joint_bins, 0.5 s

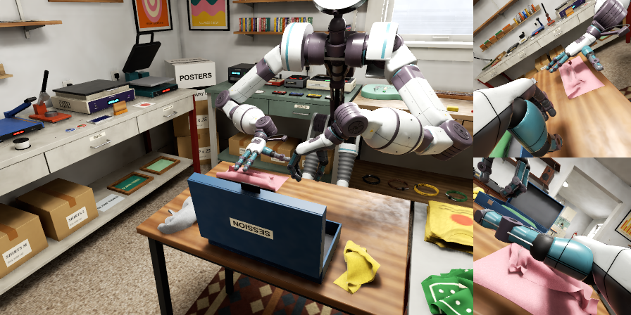R joints 21 53 -38 134 -22 -60 71, 555 -212 816, 46 -1 -89, 89 -1 46, 119, tips 156 27 53, 37 171 127, 6 186 129. L joints 69 36 -46 105 77 -78 -30, 659 55 922, -1 0 -100, -17 99 0, 40, tips 22 -28 153, 30 -88 155, 6 -89 155. Torso joints 475. Base. Camera 1655 294 1456, -80 -42 -42, -45 89 -2

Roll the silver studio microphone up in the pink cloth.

121 125 125 121 120 134 133 255 126 113 120 128 127 129 128 128 128 128 128 128 128 128 128 128 86 128 128 128 128 128 128 128 128 128 128 128 128 128
